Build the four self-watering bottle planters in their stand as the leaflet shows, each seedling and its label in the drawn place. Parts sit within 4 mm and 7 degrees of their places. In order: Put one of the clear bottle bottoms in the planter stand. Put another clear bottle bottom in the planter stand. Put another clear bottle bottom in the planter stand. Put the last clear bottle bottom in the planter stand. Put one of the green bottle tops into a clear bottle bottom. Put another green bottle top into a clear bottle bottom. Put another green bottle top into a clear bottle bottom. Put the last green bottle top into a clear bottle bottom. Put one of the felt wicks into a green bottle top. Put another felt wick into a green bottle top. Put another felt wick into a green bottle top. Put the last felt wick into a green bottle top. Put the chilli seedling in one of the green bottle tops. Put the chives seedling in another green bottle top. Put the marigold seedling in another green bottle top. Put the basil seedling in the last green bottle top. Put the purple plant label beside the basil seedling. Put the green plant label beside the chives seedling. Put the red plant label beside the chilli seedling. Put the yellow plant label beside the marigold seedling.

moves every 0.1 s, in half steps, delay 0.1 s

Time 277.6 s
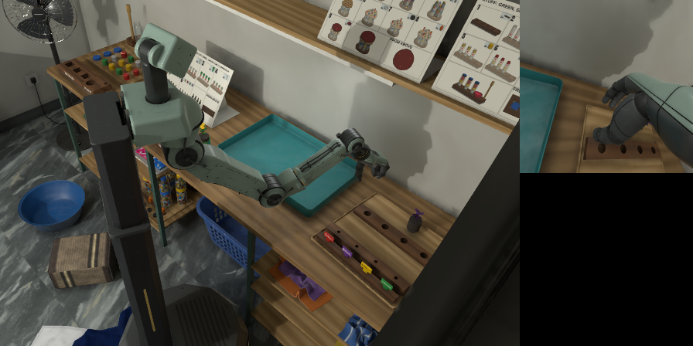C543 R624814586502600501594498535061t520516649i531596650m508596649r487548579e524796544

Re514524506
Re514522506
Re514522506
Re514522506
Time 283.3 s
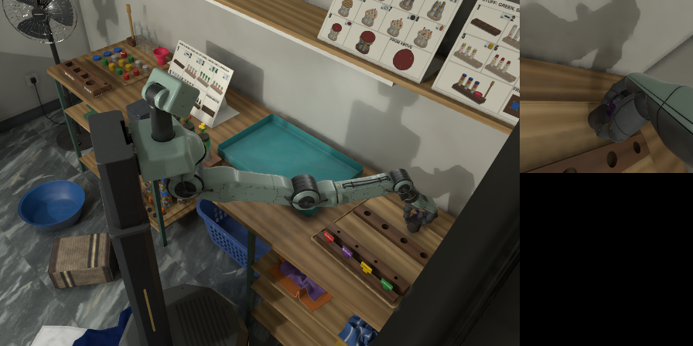C543 R667835549500600500600500509042t520526648i530587650m508588650r487549570e552783531

R498480504
R491466511500498500500r500502499
R475466526500494500500
R462474541500492500500
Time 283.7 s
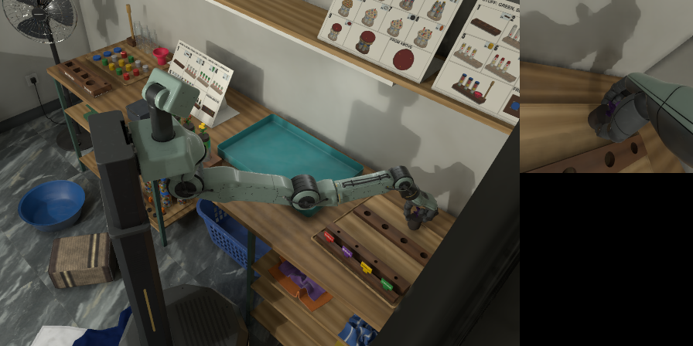C543 R667831550500600500600500509042t520526648i530587650m508588650r486551568e552784531

R454480551500492500500
R442482561500490503500
R434482570500488503500
R430482575499488501500
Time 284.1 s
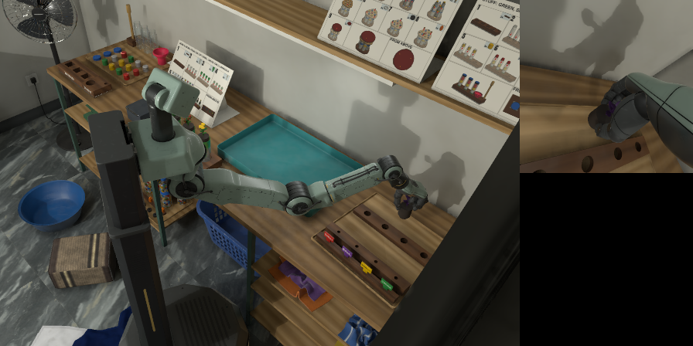C543 R654825562501600500599499517042t520526648i530587650m508588650r486552568e545800538

R430484575500488503500
R430486575500488503500
R430486575500488503500
R429486576500486503500
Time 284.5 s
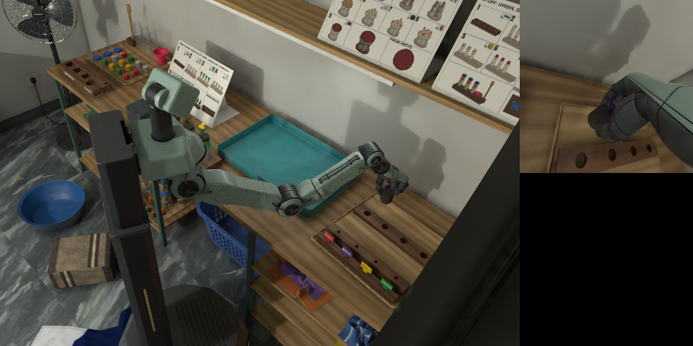C543 R639822579501600500597499526042t520526648i530587650m508588650r486552568e538809546

R430486575500486503500
R429488574500488503500
R428488575500488503500
R428486575500486503500
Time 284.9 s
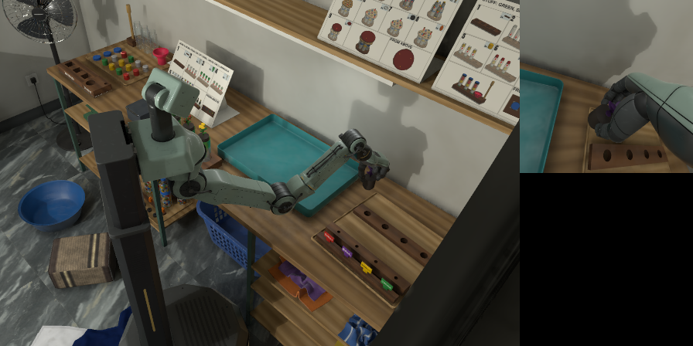C543 R623819595501600500594499535042t520526648i530587650m508588650r486552568e532813554

R429486574501486501500
R429488574501488501500
R429486574500488503500
R429484574500486503500
